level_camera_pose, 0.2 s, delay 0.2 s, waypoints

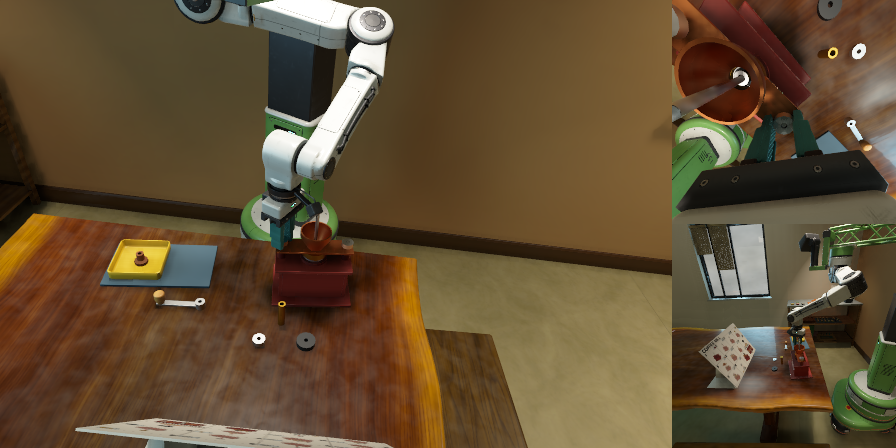R -53 648 763, 0 100 0, -49 0 -87, 27. Base. Camera 800, 7 61 79, 99 -11 0
R487662441500600500451500413027 B500500500

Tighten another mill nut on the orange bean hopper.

R487662441500600500408500462040
